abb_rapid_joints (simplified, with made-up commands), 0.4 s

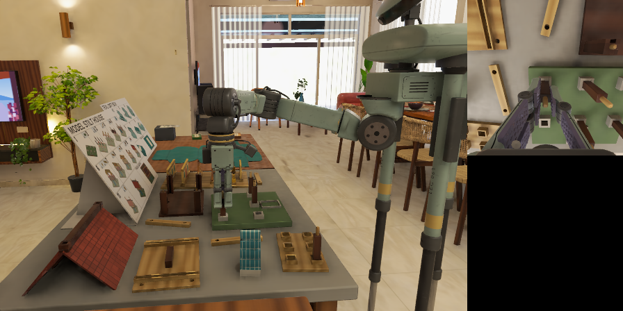R joints 27 102 -84 95 -78 95 -111, 716 193 70, 0 -1 -100, 1 -100 1, 13. Torso joints 582. Base. Camera 742 996 384, -7 -97 -24, -100 7 -2
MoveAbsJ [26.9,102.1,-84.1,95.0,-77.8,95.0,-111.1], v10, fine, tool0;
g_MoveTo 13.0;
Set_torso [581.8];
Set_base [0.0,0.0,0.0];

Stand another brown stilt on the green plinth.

g_MoveTo 28.1;
Set_base [-0.2,0.1,0.0];
